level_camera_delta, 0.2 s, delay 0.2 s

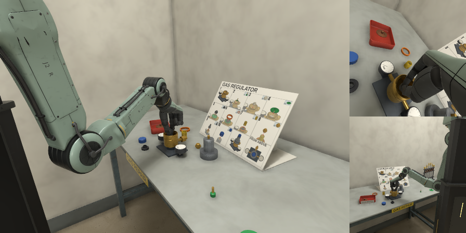R -39 348 848, 1 100 2, 46 -2 89, 0, tips 20 46 147, 22 66 148, 8 52 85, -13 49 76. Base. Camera 1235, -2 31 95, 100 6 0

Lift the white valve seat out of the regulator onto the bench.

R500497500t501507498i501495498m500500497r500501498 B500500500
